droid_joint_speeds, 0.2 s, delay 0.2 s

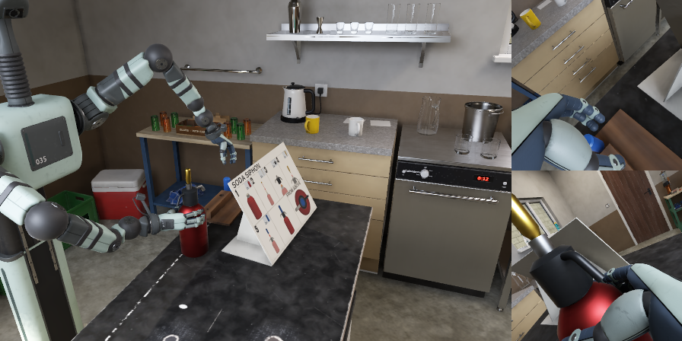R joints 67 2 49 83 -46 30 -22, 445 208 158, -1 99 -14, 100 1 0, 76, tips 14 -2 105, 19 83 106, 5 90 105, -10 92 101. L joints 133 24 -47 105 -17 2 51, 402 557 193, 28 -29 -92, -12 -96 26, 43, tips 13 -12 105, 20 -67 105, 5 -67 105, -9 -34 55. Torso joints 841. Base. Camera 1128 -721 788, -39 83 -40, 91 42 -2

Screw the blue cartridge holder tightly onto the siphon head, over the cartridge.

[0.00, 0.00, 0.00, 0.01, -0.01, 0.00, -0.01, 0.25, 0.000, 0.000, 0.000, 0.000, 0.000, 0.000, 0.000, 0.000, 0.000, 0.000, 0.000, 0.000, -0.70, -0.08, 0.21, -0.29, 0.60, 0.02, 0.32, 0.48, 0.000, 0.000, 0.000, 0.000, 0.000, 0.000, 0.000, 0.000, 0.000, 0.000, 0.000, 0.000, 0.000, 0.000, 0.000, 0.00]
